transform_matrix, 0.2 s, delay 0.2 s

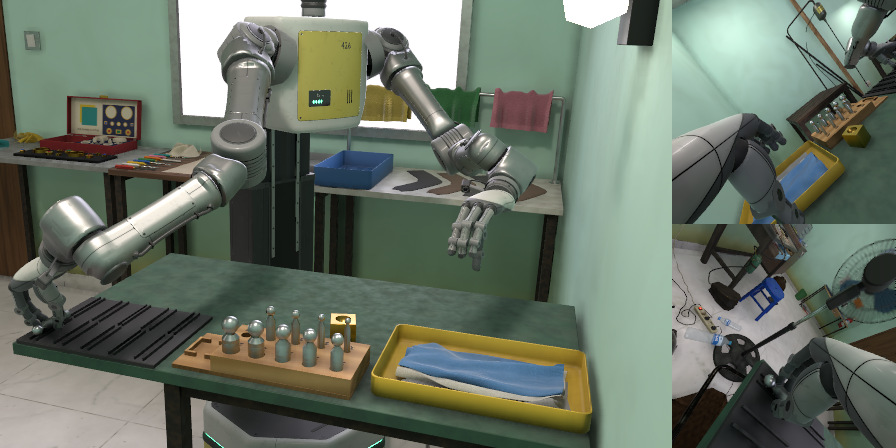R 251 -786 807, -15 27 -95, -87 -50 0, 19, tips 16 34 134, 25 69 136, 7 69 135, -11 43 71. L 716 -213 928, 13 -48 -87, -24 84 -49, 93, tips 10 4 133, 25 -106 136, 6 -106 136, -11 -107 132. Base. Camera 1356 -1152 1303, -69 66 -28, 69 73 2
right matrix: 0.472 -0.869 -0.151 0.251 -0.826 -0.496 0.268 -0.786 -0.308 -0.002 -0.951 0.807; gripper: 0.019; thumb: 0.016 0.034 0.134; index: 0.025 0.069 0.136; middle: 0.007 0.069 0.135; ring: -0.011 0.043 0.071
left matrix: -0.962 -0.239 0.133 0.716 -0.274 0.835 -0.477 -0.213 0.003 -0.495 -0.869 0.928; gripper: 0.093; thumb: 0.010 0.004 0.133; index: 0.025 -0.106 0.136; middle: 0.006 -0.106 0.136; ring: -0.011 -0.107 0.132
base: 0.000 0.000 0.000

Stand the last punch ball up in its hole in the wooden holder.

right matrix: 0.475 -0.867 -0.149 0.252 -0.823 -0.498 0.273 -0.785 -0.311 -0.007 -0.950 0.806; gripper: 0.000; thumb: 0.018 0.055 0.128; index: 0.024 0.056 0.132; middle: 0.006 0.057 0.131; ring: -0.011 0.043 0.069
left matrix: -0.962 -0.239 0.133 0.716 -0.274 0.836 -0.477 -0.213 0.003 -0.495 -0.869 0.928; gripper: 0.094
